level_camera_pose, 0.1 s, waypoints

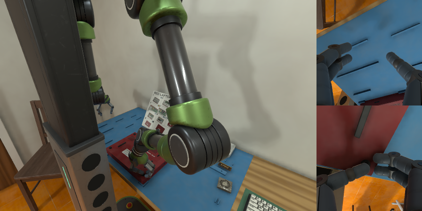R -70 616 526, 21 98 -4, 95 -22 -21, 5, tips 0 -8 122, 12 14 131, -12 15 131. L -423 545 1064, 0 100 1, 95 0 31, 61, tips 0 39 146, 12 -38 147, -12 -38 147. Base. Camera 652, 0 41 91, 100 0 0
R482654382521598496595478479005t500500500i500500500m500500500 L394636516500600501595500531061t500500500i500500500m500500500 B500500500

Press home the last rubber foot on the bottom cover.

R484656381522597495595478480021t500484513i500501500m500501500 L395636516499600500595501531060
